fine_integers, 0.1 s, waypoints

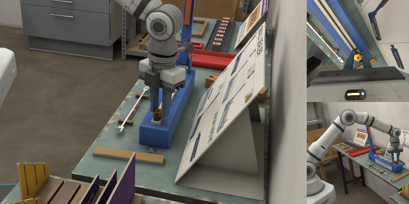R 622 -305 88, 0 1 -100, 68 -73 -1, 25. Base. Camera 506 -1198 592, 10 88 -47, 100 -9 4
62222,-30492,8799,-29194,-11426,32,2520,0,0,0

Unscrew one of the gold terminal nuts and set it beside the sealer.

61727,-30377,8856,-19875,-24199,-32,2040,-38,0,0
